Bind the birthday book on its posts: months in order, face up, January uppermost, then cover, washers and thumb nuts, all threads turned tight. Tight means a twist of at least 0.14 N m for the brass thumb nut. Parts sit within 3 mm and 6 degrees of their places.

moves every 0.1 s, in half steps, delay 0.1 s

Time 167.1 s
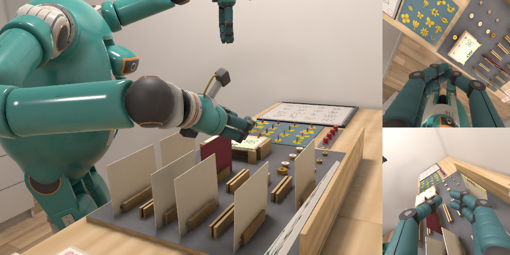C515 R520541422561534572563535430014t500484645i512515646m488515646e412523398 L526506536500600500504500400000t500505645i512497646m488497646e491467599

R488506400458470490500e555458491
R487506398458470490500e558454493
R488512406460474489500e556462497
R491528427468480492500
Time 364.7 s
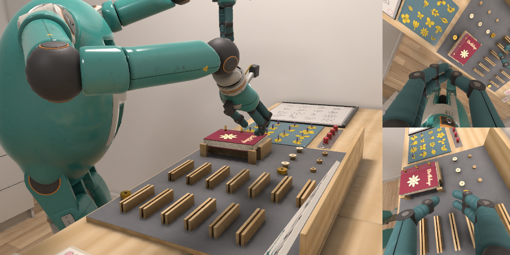C515 R534555467532577555578511439024t500479646i512520647m488520647e446512400 L526505536500600500504500400000t500505645i512497646m488497646e491467599

R525516506453476517500
R525516506455476516500
R525518506455476516500
R525520506453476517500
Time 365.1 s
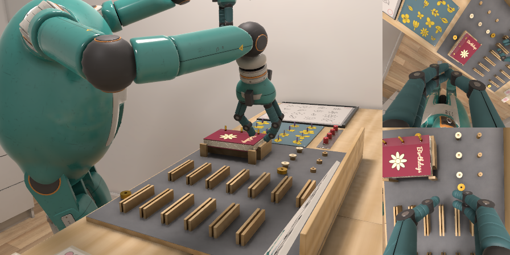C515 R539560467513595529588503452024t500479646i512520647m488520647e465511410 L526505536500600500504500400000t500505645i512497646m488497646e491467599

R522518505458480514500
R517514503466484511500
R512508501477488508500
hold
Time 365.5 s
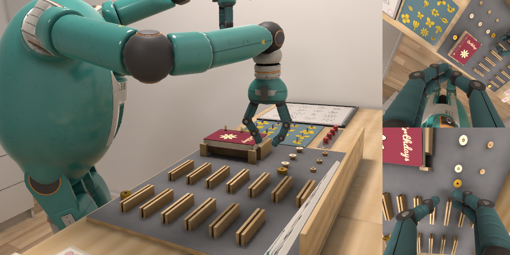C515 R543564468501600502594500465024t500479646i512520647m488520647e480509424 L526505536500600500504500400000t500505645i512497646m488497646e491467599

hold
hold
hold
hold
B501501500
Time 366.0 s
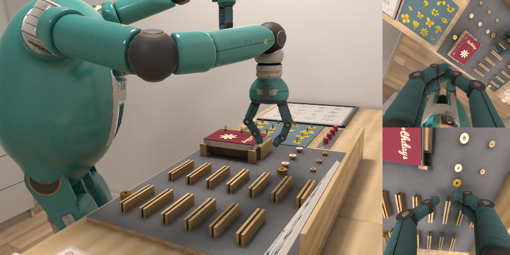C515 R543564468500600500594500466024t500479646i512520647m488520647e482509426 L526505536500600500504500400000t500505645i512497646m488497646e491467599

B504505500
B509511499
B515518498
B521524498
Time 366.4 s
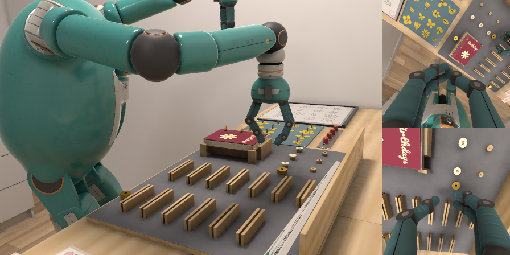C515 R545564470500600500594500466024t500479646i512520647m488520647e483509428 L528505538500600500504500400000t500505645i512497646m488497646e493467601

B524528498
B527531498
B529533497
B529533497
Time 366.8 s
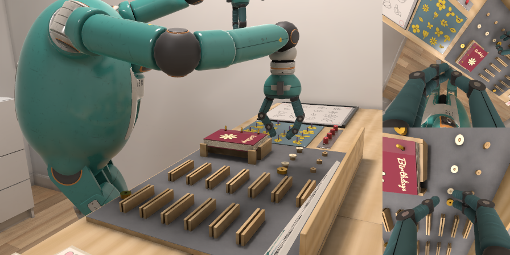C515 R557564485500600500594500465024t500479646i512520647m488520647e495509444 L540505553500600500503500400000t500505645i512497646m488497646e507467617

B528533497
B527531498
B524528498
B520523498
